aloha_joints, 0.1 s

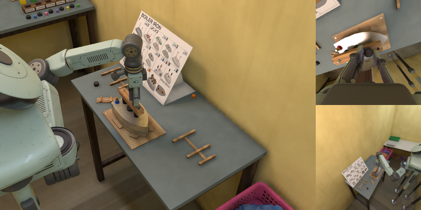R joints -81 107 65 111 65 107 165, 601 152 162, 0 1 -100, -37 -93 -1, 25. Torso joints 604. Base. Camera 122 -726 1023, 41 62 -67, 83 -55 0
[-1.416, 1.865, 1.126, 1.932, 1.126, 1.861, 2.871, 0.21, 0.604, 0.000, 0.000, 0.000]

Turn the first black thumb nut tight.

[-1.417, 1.867, 1.126, 1.934, 1.124, 1.859, 2.861, 0.29, 0.604, 0.000, 0.000, 0.000]
